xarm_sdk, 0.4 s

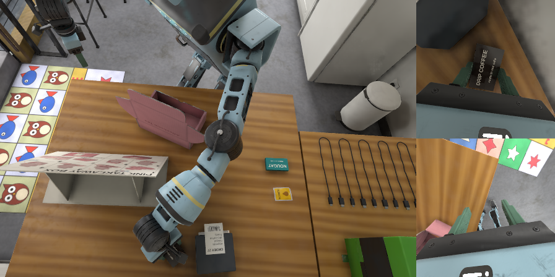R 470 -205 166, 0 -1 -100, -27 -96 1, 69. L 653 534 26, 0 27 -96, 100 -2 -1, 57. Base. Camera 604 565 889, -33 -25 -91, -73 68 8
right.set_servo_cartesian([470.1, -205.2, 166.4, 179.5, -0.2, -15.4])
right.set_gripper_position(535)
left.set_servo_cartesian([652.8, 533.6, 26.5, -179.6, -15.4, 88.6])
left.set_gripper_position(439)
base.move(0.0, 0.0, 0.0)

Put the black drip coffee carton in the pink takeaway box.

right.set_servo_cartesian([469.7, -205.4, 166.7, 179.5, -0.2, -15.4])
left.set_servo_cartesian([653.3, 533.0, 112.2, -179.6, -15.4, 88.7])
left.set_gripper_position(421)
base.move(-0.2, 0.0, 0.0)
